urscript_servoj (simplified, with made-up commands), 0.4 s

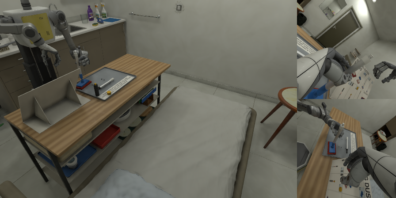R joints 83 76 -77 118 100 -61 -6, 578 -250 1123, -11 -24 -97, 41 87 -26, 36, tips 14 25 134, 25 76 136, 6 77 136, -11 78 131. L joints 1 13 -30 121 30 -24 74, 548 -9 1031, 17 -99 1, -99 -17 -1, 16, tips 16 -35 134, 25 -67 135, 6 -66 135, -11 -46 60. Torso joints 811. Base. Camera 1726 -875 1630, -41 70 -58, 86 51 0
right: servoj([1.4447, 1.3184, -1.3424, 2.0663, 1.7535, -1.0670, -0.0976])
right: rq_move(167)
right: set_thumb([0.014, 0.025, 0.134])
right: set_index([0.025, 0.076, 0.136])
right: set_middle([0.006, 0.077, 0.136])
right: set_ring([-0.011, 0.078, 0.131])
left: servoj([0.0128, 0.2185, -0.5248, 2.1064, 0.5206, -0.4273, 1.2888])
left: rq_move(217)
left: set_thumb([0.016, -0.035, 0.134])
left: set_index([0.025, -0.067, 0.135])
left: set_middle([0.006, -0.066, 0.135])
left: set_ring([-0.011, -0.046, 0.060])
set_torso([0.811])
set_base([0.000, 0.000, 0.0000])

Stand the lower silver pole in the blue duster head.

right: set_thumb([0.015, 0.025, 0.134])
right: set_middle([0.006, 0.076, 0.135])
left: servoj([0.0131, 0.2237, -0.5322, 2.0890, 0.5316, -0.3972, 1.2760])
left: rq_move(253)
left: set_thumb([0.017, -0.063, 0.123])
left: set_index([0.024, -0.053, 0.130])
left: set_middle([0.006, -0.052, 0.128])
